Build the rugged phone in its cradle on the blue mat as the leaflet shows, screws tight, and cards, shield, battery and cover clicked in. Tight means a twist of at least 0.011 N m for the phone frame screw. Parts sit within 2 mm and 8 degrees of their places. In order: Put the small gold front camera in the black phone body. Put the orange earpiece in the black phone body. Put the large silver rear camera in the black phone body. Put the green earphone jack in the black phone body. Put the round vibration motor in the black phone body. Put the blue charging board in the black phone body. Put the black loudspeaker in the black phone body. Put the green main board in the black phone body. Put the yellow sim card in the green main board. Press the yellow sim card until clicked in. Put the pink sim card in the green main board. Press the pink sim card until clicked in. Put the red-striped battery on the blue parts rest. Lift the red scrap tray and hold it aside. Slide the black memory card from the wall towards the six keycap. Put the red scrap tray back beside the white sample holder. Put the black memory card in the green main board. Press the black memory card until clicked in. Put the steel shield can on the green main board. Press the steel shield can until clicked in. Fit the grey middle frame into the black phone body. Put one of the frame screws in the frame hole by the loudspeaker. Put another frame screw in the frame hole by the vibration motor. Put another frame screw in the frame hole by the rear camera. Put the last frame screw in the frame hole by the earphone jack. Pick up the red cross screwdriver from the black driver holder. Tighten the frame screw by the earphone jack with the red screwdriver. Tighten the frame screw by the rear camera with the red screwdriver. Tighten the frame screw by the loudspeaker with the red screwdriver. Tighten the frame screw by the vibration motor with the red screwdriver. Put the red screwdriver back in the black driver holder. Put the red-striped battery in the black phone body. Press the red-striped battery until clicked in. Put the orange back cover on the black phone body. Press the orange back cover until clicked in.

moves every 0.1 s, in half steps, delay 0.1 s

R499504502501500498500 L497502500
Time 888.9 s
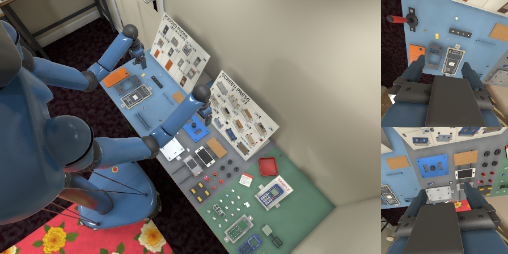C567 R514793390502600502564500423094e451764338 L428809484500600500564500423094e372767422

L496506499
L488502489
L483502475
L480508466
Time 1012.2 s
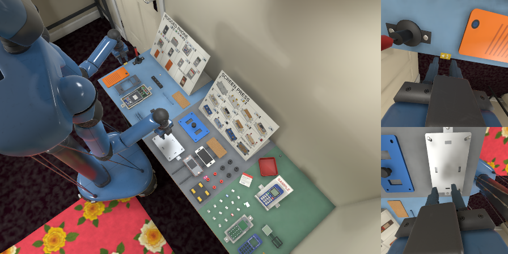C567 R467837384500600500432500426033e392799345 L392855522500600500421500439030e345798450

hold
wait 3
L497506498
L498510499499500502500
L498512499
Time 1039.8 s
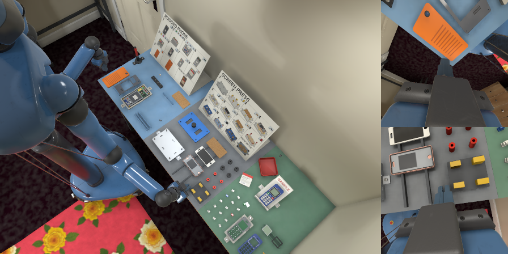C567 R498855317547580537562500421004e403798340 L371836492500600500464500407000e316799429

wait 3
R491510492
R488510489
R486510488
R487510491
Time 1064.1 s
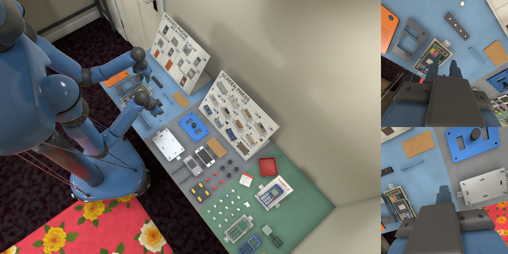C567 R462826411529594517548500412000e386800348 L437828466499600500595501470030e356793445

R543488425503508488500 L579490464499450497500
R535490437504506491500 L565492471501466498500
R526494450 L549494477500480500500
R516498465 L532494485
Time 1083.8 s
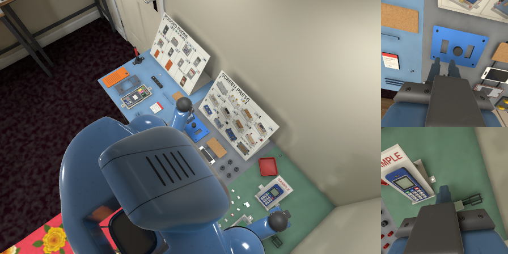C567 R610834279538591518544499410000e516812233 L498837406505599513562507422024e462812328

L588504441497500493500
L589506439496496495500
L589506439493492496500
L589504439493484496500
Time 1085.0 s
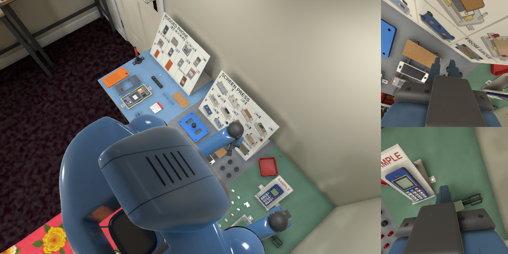C567 R610834279538591518544499410000e516812233 L558838367505600503590497456024e482809333

L589502439496464507500
L589502439496464502500
L587504438498466499500
L582510442500468500500
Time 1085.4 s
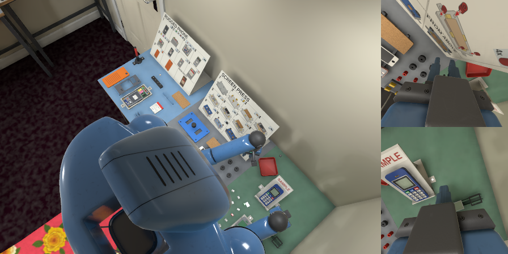C567 R610834279538591518544499410000e516812233 L579838354500600500598500482024e499803332

L572516450500470500500
L549530463499476497500
L526540479499484497500
L508536491
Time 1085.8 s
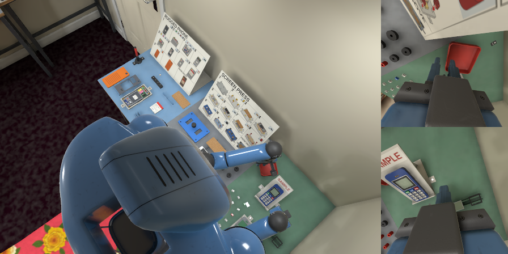C567 R610835279538591518544499410000e516812233 L594842344499600500600501504024e511796330

L499522497
L497512498
hold
hold
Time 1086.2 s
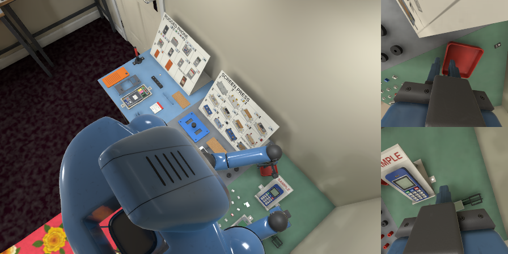C567 R610834279538591518544499410000e516812233 L596848343500600500600500507024e512796329

hold
hold
L497500501
hold
hold
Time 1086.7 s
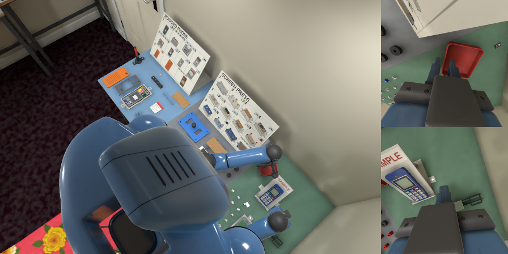C567 R610834279538591518544499410000e516812233 L596848343500600500600500507024e512796329

hold
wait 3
L497506498
L497514498
L497522498
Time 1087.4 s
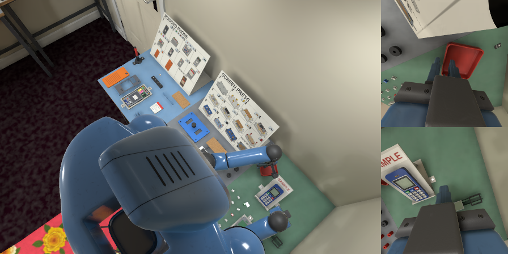C567 R610834279538591518544499410000e516812233 L596849343500600500600500507024e512796329

L499526497
L499522497
L498514499
L497506498
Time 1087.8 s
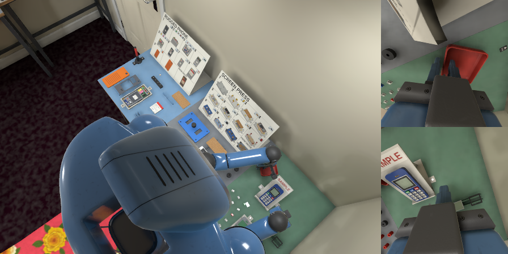C567 R610834279538591518544499410000e516812233 L596854343500600500600500507024e512795329

L497500498501498498500
hold
hold
L499498497501502498496
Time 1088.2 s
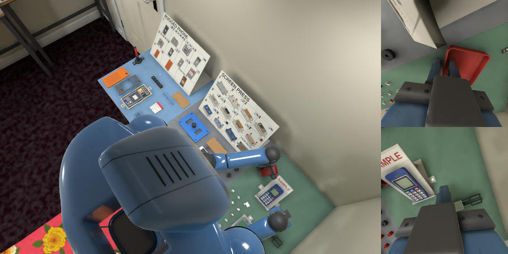C567 R610834279538591518544499410000e516812233 L596855343500600500600500508024e512796329

hold
hold
hold
L498496499498500499496
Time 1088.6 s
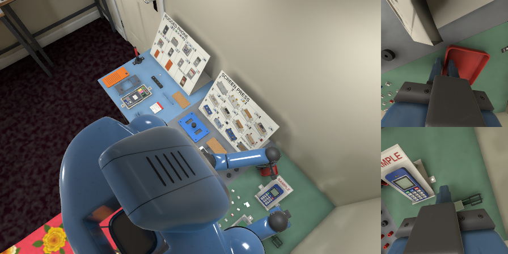C567 R610834279538591518544499410000e516812233 L596855343500600500600500507020e512796329

hold
L498496499501500498496
hold
L499498497500500500497
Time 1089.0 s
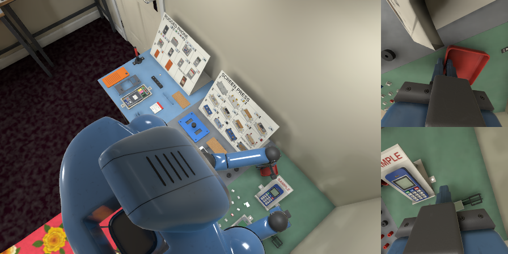C567 R610834279538591518544499410000e516812233 L596855343500600500600500507011e512796329

hold
L498496499501500498497
hold
hold
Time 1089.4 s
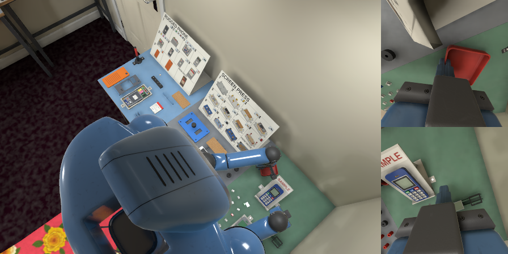C567 R610835279538591518544499410000e516812233 L596855343500600500600500507002e512796329

hold
L499490497
L495482497
L488472492500500500500
L477464487
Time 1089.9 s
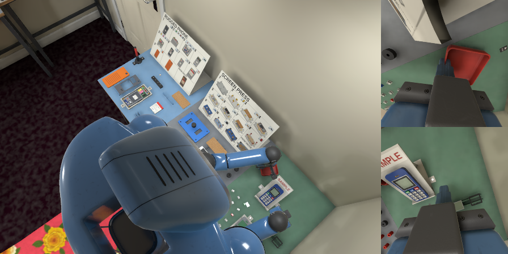C567 R610835279538591518544499410000e516812233 L596853343500600500600500507002e512796329

L461464476
L442468464
L431474459
L425480457500500500500
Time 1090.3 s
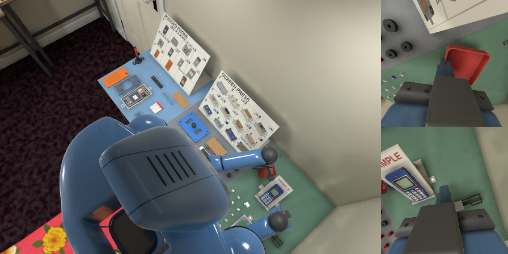C567 R610835279538591518544499410000e516812233 L588845338500600500600500507002e505800327

L420484461
L417486469499500497500
L416488485501500491500
L416490504503500488500
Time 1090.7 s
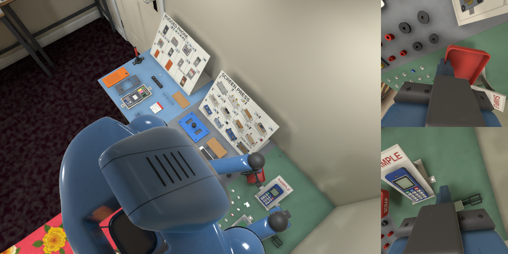C567 R610835279538591518544499410000e516812233 L572841331502600500600498507002e490807324

L418492525503500488500
L423496540505500489500
L431498553506500494500
L438500560507500497500
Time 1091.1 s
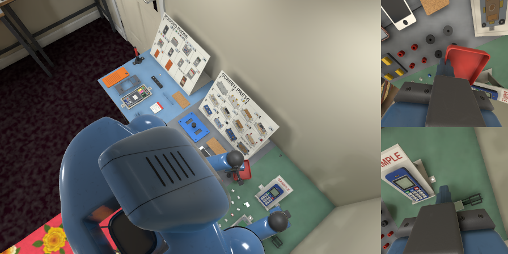C567 R610834279538591518544499410000e516812233 L554838335511599503599488507002e469812324

L443500563506498499500
L444502566506498502500
L442502565
L442502565503500502500
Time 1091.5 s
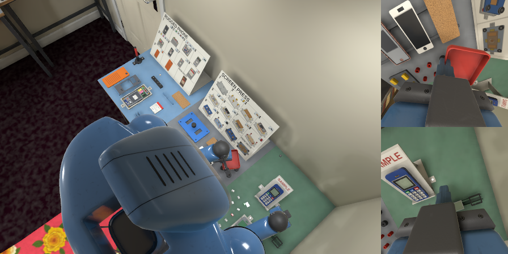C567 R610835279538591518544499410000e516812233 L541838350512599507599487507002e458812323

L441502566503500502500
L443502568503500502500
L445502564503500502500
L448502559504500501500
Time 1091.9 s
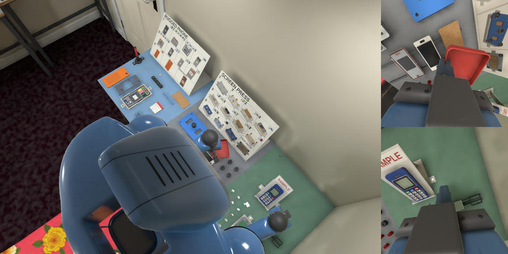C567 R610834279538591518544499410000e516812233 L528838364511599508599488507002e453812319

L457502550504500498500
L465502542504500498500
L476500529504500498500
L484502516
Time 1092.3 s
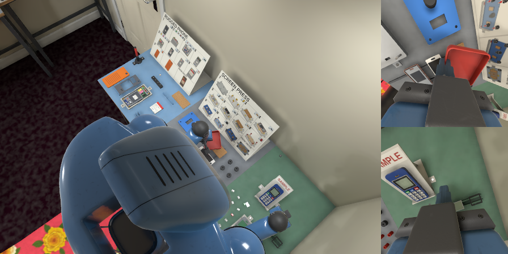C567 R610834279538591518544499410000e516812233 L519838376512599510599487506002e453812317

L491502506
hold
hold
hold
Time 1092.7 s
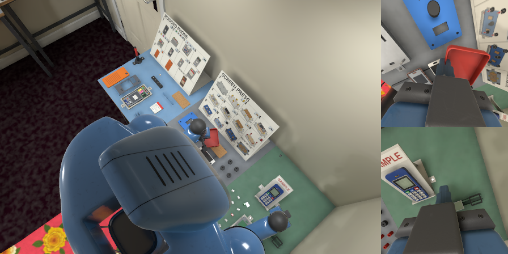C567 R610834279538591518544499410000e516812233 L517837378513599511599487506002e453812316

hold
hold
L497504498
hold
L495504497
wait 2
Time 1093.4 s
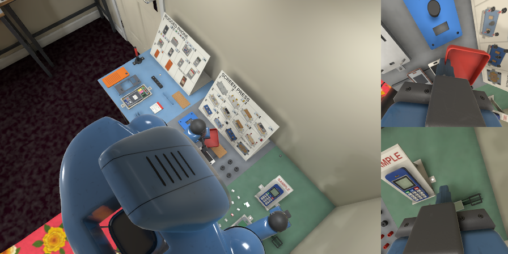C567 R610834279538591518544499410000e516812233 L517838378513599511599487506002e453812316

R498484496
R499466502500500500510
R504454519501498498508
R509450540502496497500
